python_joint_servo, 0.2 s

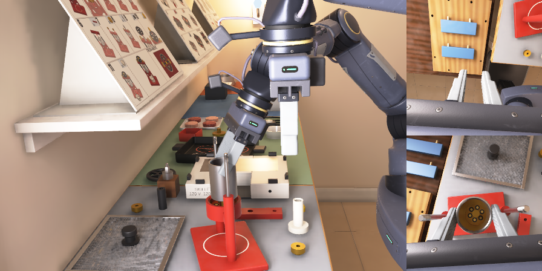R joints -37 53 24 62 -53 65 51, 535 188 193, 47 14 -87, 28 -96 0, 53. L joints 7 11 -9 61 -18 102 -20, 412 431 315, 0 0 -100, 0 -100 0, 23. Torso joints 478. Base. Camera 430 1012 500, 16 -95 -28, -99 -15 -7
right.servo_j([-0.639, 0.932, 0.410, 1.086, -0.926, 1.138, 0.885])
right.gripper.move(0.053)
left.servo_j([0.126, 0.190, -0.157, 1.070, -0.310, 1.775, -0.356])
left.gripper.move(0.023)
torso.move(0.478)
base.move(0.000, 0.000, 0.000)

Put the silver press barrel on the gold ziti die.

right.servo_j([-0.636, 0.933, 0.407, 1.096, -0.929, 1.127, 0.890])
right.gripper.move(0.046)
